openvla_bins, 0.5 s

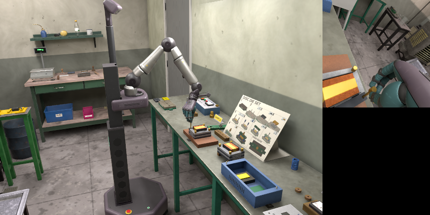R 201 87 1700, 2 96 27, -55 24 -80, 4, tips 15 38 124, 24 58 125, 6 54 125, -10 43 56, -22 42 51. Base. Camera 1625, -4 -94 -33

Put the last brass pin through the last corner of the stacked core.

128 144 136 121 128 128 0 128 128 128 128 127 127 128 128 128 128 128 128 128 128 128 128 128 128
